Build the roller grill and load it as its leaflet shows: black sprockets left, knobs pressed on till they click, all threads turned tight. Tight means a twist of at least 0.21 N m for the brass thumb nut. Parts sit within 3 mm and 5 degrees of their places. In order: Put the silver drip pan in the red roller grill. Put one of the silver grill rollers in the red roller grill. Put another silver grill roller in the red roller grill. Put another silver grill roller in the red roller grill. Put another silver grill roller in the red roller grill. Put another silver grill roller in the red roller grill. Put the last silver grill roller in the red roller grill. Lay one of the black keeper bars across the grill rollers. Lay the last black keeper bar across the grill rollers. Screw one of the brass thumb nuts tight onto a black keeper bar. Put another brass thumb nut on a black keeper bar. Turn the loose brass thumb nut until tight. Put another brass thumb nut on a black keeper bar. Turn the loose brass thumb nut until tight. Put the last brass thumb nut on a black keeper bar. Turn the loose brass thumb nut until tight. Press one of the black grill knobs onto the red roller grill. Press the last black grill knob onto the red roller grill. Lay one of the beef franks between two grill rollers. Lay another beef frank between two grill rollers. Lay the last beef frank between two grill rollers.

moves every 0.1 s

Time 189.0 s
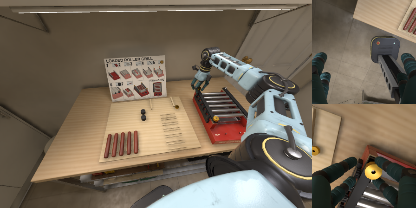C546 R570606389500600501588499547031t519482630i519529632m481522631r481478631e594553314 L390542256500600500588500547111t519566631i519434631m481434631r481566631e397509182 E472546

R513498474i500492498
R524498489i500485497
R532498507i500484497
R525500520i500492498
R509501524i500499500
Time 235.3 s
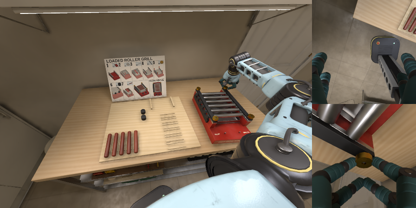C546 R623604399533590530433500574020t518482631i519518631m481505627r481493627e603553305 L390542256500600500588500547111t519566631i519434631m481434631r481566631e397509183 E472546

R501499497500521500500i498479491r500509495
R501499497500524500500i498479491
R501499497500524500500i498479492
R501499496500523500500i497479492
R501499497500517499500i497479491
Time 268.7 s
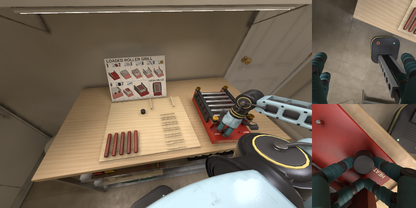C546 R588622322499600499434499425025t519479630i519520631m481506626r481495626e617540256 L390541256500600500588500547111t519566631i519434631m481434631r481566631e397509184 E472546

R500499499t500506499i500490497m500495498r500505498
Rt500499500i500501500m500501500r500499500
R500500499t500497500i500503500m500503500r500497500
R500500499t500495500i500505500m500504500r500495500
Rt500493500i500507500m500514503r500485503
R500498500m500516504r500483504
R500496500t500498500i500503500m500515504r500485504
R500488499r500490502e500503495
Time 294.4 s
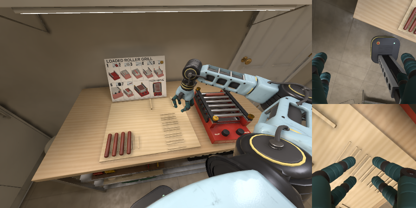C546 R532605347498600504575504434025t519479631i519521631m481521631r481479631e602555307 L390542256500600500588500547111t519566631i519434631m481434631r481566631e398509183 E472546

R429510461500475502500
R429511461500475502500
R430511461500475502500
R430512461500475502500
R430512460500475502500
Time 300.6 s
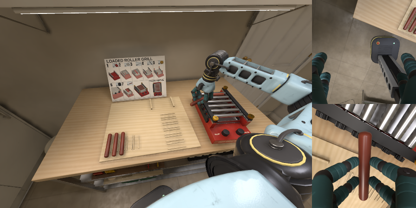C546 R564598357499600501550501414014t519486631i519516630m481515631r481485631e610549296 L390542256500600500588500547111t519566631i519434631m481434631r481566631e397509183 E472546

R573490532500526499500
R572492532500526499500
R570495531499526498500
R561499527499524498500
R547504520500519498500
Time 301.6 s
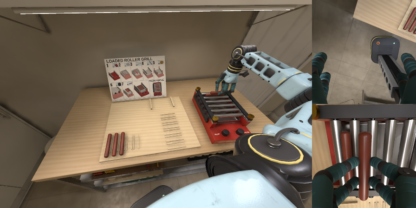C546 R598598373500600500506500400014t519486631i519516630m481515631r481485631e609549297 L390542256500600500588500547111t519566631i519434631m481434631r481566631e397509183 E472546

hold
R500504499500499499500
R500513499501498500500
R499519499501497500500
R499520499
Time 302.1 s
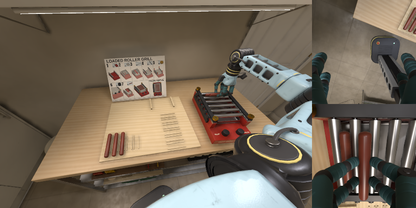C546 R598602373501600500509500400014t519486631i519516630m481515631r481485631e609549297 L390542256500600500588500547111t519566631i519434631m481434631r481566631e397509183 E472546

R500517499
R500515499
R500511499
hold
hold
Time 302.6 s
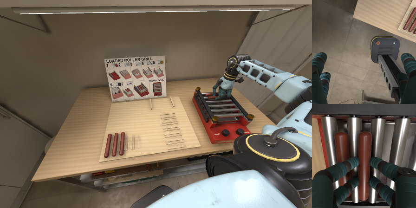C546 R598608373501600501509501400014t519486631i519516631m481515631r481485631e609550297 L390542256500600500588500547111t519566631i519434631m481434631r481566631e397509183 E472546

hold
hold
hold
R499499498
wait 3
R499500499t500506498i500490496m500490496r500510496
Rt500502499i500497499m500497499r500503499
Rt500499500i500501500m500501500r500499500
R500497499t500497500i500503500m500503500r500497500
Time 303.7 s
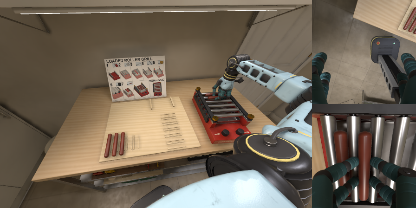C546 R598608373501600501509501400016t519485631i519517631m481516631r481484631e609549297 L390542256500600500588500547111t519566631i519434631m481434631r481566631e397509183 E472546

R500487499t500496500i500504500m500504500r500495500
R497476498500499500500
R482472491500495500500t500497500i500501500m500503500r500498500
R464476482501489500500t500498500i500501500r500499500
R445486474501483500500t500498500
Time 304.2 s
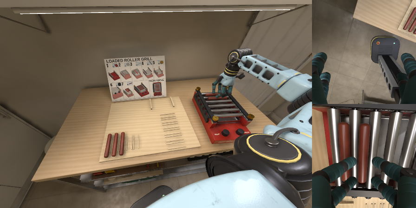C546 R593600371501600501514501401024t519480631i519520631m481520631r481480631e609548295 L390542256500600500588500547111t519566631i519434631m481434631r481566631e397509183 E472546

R433495469501478500500
R427502466500476500500
R425505465500476501500
R425507465500476502500
R425508465500476502500
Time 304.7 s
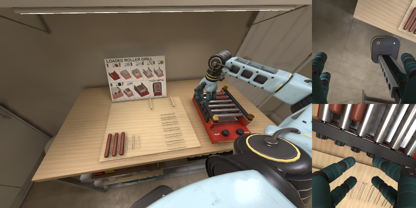C546 R563600358501600503546503411026t519479631i519521631m481520631r481480631e610548295 L390542256500600500588500547111t519566631i519434631m481434631r481566631e398509183 E472546

R425509465500476502500
R424509464500476502500
R424509465500476502500
R424510465500476502500e465523539
R425510465500476502500
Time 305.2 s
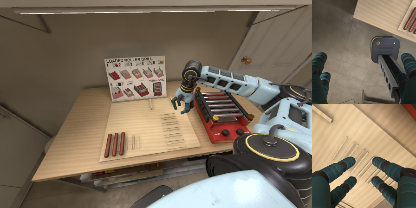C546 R531604343498600504574504433026t519479631i519521631m481520631r481480631e600557309 L390542256500600500588500547111t519566631i519434631m481434631r481566631e398509183 E472546

R426510465500476502500
R426510465500476502500
R425511465500476502500
R425511466500476502500
R425512466500476502500
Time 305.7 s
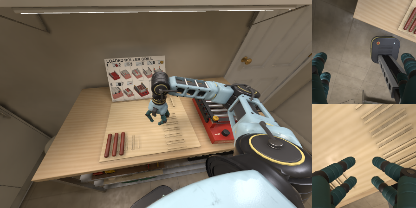C546 R499609329496600503593505463026t519479631i519521631m481520631r481480631e576567324 L390542256500600500588500547111t519566631i519434631m481434631r481566631e398509183 E472546

R426512466500476502500
R427512465500475502500
R428511466500475502500
R432511468500475503500
R443509473500479503500
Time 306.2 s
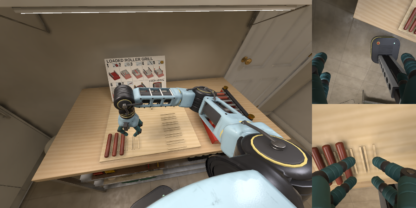C546 R467614315494600500600506499026t519479631i519521631m481520631r481480631e545572328 L390542256500600500588500547111t519566631i519434631m481434631r481566631e398509183 E472546

R458507480500484502500
R476504488500490502500
hold
hold
hold
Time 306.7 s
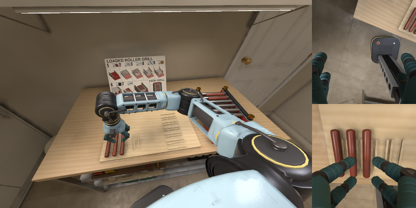C546 R456616310493600499599507514026t519479631i519521631m481520631r481480631e534573326 L390542256500600500588500547111t519566631i519434631m481434631r481566631e398509183 E472546

hold
hold
hold
R502500500
hold
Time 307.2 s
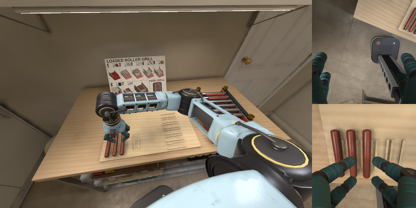C546 R456616310492600499599508514026t519479631i519521631m481520631r481480631e534573326 L390542256500600500588500547111t519566631i519434631m481434631r481566631e398509183 E472546

R502500501
hold
hold
hold
R502512499m500499500
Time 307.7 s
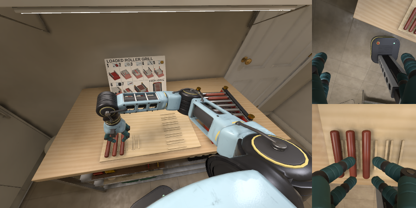C546 R456616310492600499599508514026t519479631i519521631m481520631r481480631e534573326 L390542256500600500588500547111t519566631i519434631m481434631r481566631e398509183 E472546

R502524499501500500500t500504499i500494499m500494499r500506499
R503532500t499500500i500500501m500499500r500501500
R502532500t500505499i500493498m500494498r500507498
R502529500t500500501i500501501m500502501r500499501
R501524499
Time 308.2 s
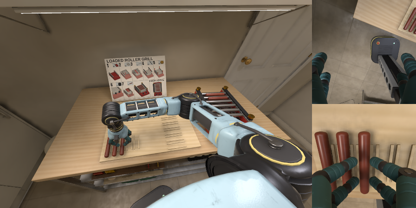C546 R456629310493600499599507514019t519482631i519517630m481517630r481483630e535577325 L390542256500600500588500547111t519566631i519434631m481434631r481566631e398509183 E472546

R501515499m500503501r500497501
hold
hold
Ri500501500
R502500500
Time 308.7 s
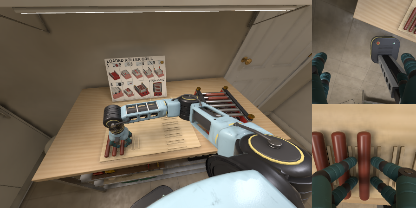C546 R456632310492600499599508514021t519481631i519518631m481518631r481481631e536579324 L390542256500600500588500547111t519566631i519434631m481434631r481566631e398509183 E472546

hold
hold
Ri500502500m500502501
hold
hold
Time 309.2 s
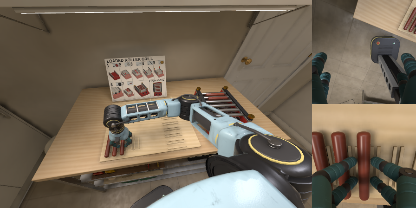C546 R456632310492600499599508514021t519481631i519518631m481518631r481481631e536579324 L390542256500600500588500547111t519566631i519434631m481434631r481566631e398509183 E472546

hold
Rt500502500m500501501r500501500
Rt500506499i500497500m500496500r500505500
Ri500496500m500495500
Rt500506500m500495500r500505500
Rt500502499i500498499m500497499r500503499
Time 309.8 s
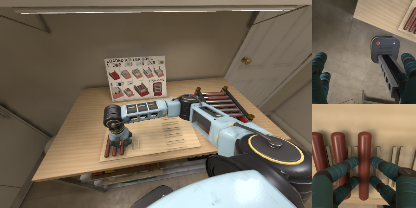C546 R456632310492600499599508514017t519485631i519517631m481516632r481484632e536579324 L390542256500600500588500547111t519566631i519434631m481434631r481566631e398509183 E472546

Rt500505498i500493498m500492497r500508497
Rt500508496i500488495m500487494r500513494
R501493499i500487495m500486494
R501481499m500487495
R512470503500504500500
